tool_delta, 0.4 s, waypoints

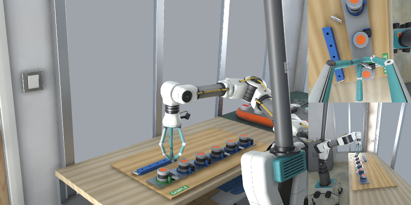R 82 643 1383, 2 100 -1, 5 -1 -100, 3, tips 0 -3 198, 10 5 198, -8 4 198. Base. Camera 742, 0 28 96, 100 -1 0

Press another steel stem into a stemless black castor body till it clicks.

R535507501498501581497t500507497i485493494m515494494 B500500500
